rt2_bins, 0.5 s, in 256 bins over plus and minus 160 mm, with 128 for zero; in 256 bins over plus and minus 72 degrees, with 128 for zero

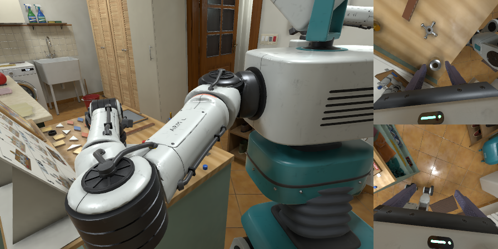R 384 -217 260, 0 0 -100, 0 -100 0, 128. L 99 488 50, 0 0 -100, -24 -97 0, 62. Base. Camera -369 389 481, 89 -16 -42, -18 -98 -2

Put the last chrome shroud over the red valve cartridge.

0 128 128 128 128 128 128 0 129 128 107 128 128 128 131 128 128 128
